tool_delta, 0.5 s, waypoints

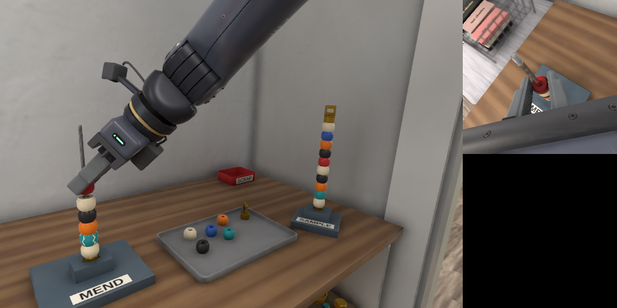R -204 148 400, -71 70 3, 3 0 100, 24. Base. Camera 314, 1 24 97, 100 -4 0

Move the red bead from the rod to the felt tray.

R573501422500500500492 B500500500
